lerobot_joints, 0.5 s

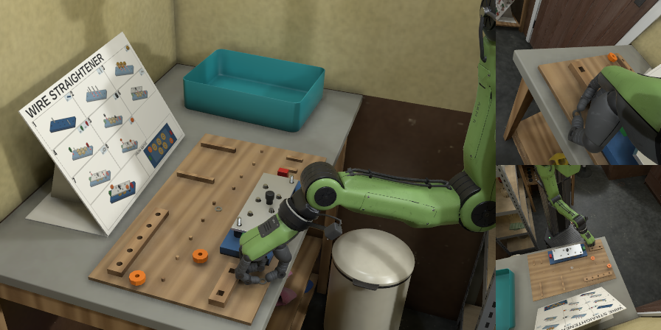R joints -3 -6 107 -67 -10, 465 -110 5, 0 0 -100, 99 14 0, 3, tips 18 33 106, 19 58 108, 6 44 70, -10 40 63. Torso joints 757. Base. Camera 569 703 808, -8 -83 -55, -100 8 2
{"j1.pos": -3.0, "j2.pos": -6.2, "j3.pos": 106.9, "j4.pos": -67.5, "j5.pos": -10.3, "grip.pos": 3, "thumb_x.pos": 17.7, "thumb_y.pos": 33.2, "thumb_z.pos": 106.4, "index_x.pos": 18.8, "index_y.pos": 58.2, "index_z.pos": 108.1, "middle_x.pos": 6.3, "middle_y.pos": 43.5, "middle_z.pos": 70.5, "ring_x.pos": -10.1, "ring_y.pos": 40.2, "ring_z.pos": 62.8, "t1.pos": 757.0, "forward.pos": 0.0, "left.pos": 0.0, "turn_left.pos": 0.0}

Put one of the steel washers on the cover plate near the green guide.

{"j1.pos": -2.7, "j2.pos": -5.7, "j3.pos": 108.5, "j4.pos": -69.4, "j5.pos": -9.6, "grip.pos": 0, "thumb_x.pos": 18.1, "thumb_y.pos": 36.0, "thumb_z.pos": 104.2, "index_x.pos": 19.4, "index_y.pos": 54.0, "index_z.pos": 106.6, "middle_x.pos": 6.4, "middle_y.pos": 43.6, "middle_z.pos": 64.6, "ring_x.pos": -10.1, "ring_y.pos": 41.3, "ring_z.pos": 58.6, "t1.pos": 757.0, "forward.pos": 0.0, "left.pos": 0.0, "turn_left.pos": 0.0}
